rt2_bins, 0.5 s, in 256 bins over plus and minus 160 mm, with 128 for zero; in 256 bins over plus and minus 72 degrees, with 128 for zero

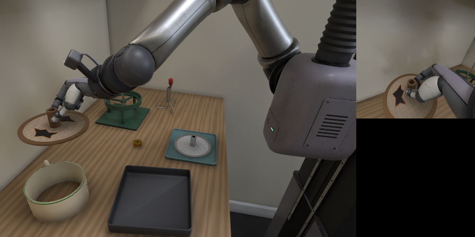R 596 112 1112, 55 44 -71, 62 -78 0, 7, tips 13 26 104, 13 52 105, 6 38 53, -8 36 47. Base. Camera 329 477 1359, 4 -85 -52, -99 -9 7

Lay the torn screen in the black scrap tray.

0 126 128 129 128 128 128 255 128 128 128 128 128 128 128 128 128 128 128 128 50 118 128
